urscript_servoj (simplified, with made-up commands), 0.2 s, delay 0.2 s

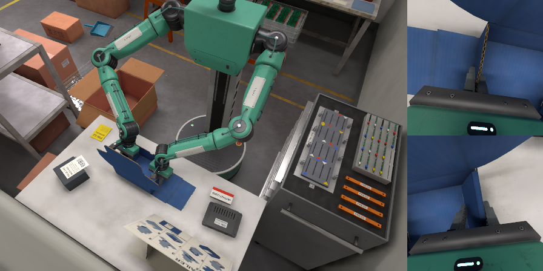R joints 61 40 -94 87 45 -58 70, 654 -247 44, 38 -6 -92, -11 -99 1, 37. L joints 64 3 -100 59 57 -60 63, 667 -43 17, 27 -3 -96, -10 -100 0, 3. Torso joints 760. Base. Camera 1104 328 1249, -53 -19 -82, -41 91 5
right: servoj([1.0725, 0.6948, -1.6393, 1.5135, 0.7771, -1.0117, 1.2134])
right: rq_move(170)
left: servoj([1.1195, 0.0570, -1.7400, 1.0279, 0.9981, -1.0415, 1.0921])
left: rq_move(249)
set_torso([0.760])
set_base([0.000, 0.000, 0.0000])

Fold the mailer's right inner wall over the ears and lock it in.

right: servoj([1.0674, 0.7033, -1.6629, 1.4882, 0.7788, -0.9718, 1.2151])
right: rq_move(200)
left: servoj([1.1107, 0.0470, -1.7500, 1.0126, 0.9823, -1.0345, 1.1039])
left: rq_move(255)
set_torso([0.758])
set_base([0.000, 0.000, 0.0004])
